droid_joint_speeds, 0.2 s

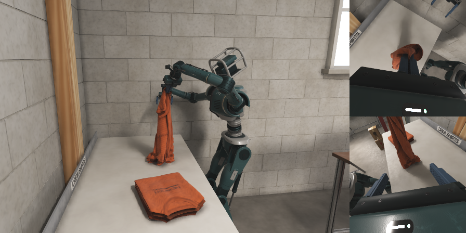R joints 53 63 -35 95 126 -75 -55, 485 -239 1163, 17 87 -47, 98 -19 0, 110. L joints -46 131 71 87 138 -71 -34, 503 167 1316, 26 -60 -75, -94 -35 -4, 3. Torso joints 455. Base. Camera 689 1775 1527, -14 -96 -23, -99 14 0

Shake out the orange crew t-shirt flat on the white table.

[0.00, 0.01, 0.00, 0.01, 0.00, 0.00, 0.00, 0.00, 0.19, 0.02, 0.19, -0.07, 0.11, 0.31, 0.32, 1.00, 0.000, 0.000, 0.000, 0.00]
